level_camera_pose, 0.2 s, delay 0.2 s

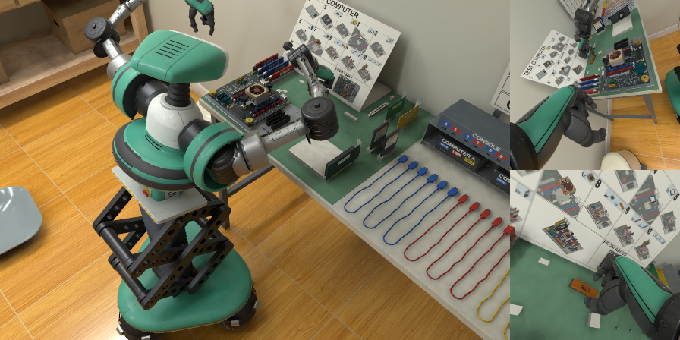R 224 1071 1370, 1 100 1, 87 -1 50, 22, tips 15 21 124, 15 72 125, 6 43 74, -10 40 66, -21 39 60. L -200 940 1565, 0 100 -1, -94 0 34, 28, tips 15 -17 124, 15 -77 126, 7 -43 74, -10 -40 66, -21 -39 59. Base. Camera 1964, -1 74 67, 100 1 0
R556768592501600501587499550022t500500500i500500500m500500500r500500500l500500500 L450735641500600499406500534028t500500500i500500500m500500500r500500500l500500500 B500500500

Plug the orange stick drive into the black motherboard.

R556769592501600501587499550022i500500499r500499500l500499500 Lt500501500i500499500l499500500
